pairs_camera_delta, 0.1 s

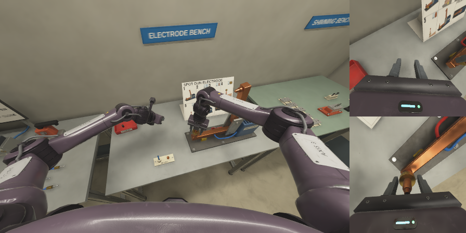R 134 94 740, 0 64 77, 92 29 -24, 52. L -95 7 737, 29 5 96, 89 35 -29, 36. Base. Head 2 50. Camera 764, 0 -64 -77

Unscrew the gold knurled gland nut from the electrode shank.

R: position x=+0 y=+0 z=+0 rotation rx=+0.1 ry=+0.5 rz=+0.9 grip=-40 | L: position x=+0 y=+0 z=+0 | base forward=+0 left=+0 turn_left=+0.0
